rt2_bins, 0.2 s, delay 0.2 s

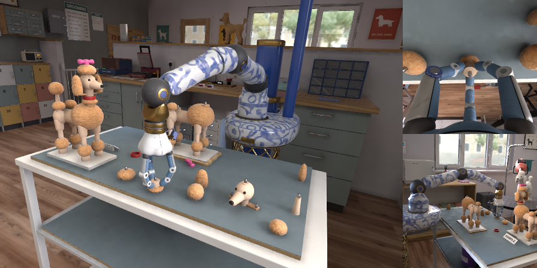R 690 -97 41, 2 0 -100, 52 86 1, 22, tips 0 -19 146, 17 10 146, -15 9 147. Base. Camera 1176 278 385, -85 -42 -31, -45 89 5

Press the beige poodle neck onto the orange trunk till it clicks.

0 116 128 160 128 128 128 244 128 130 127 126 126 127 129 128 128 128 128 128
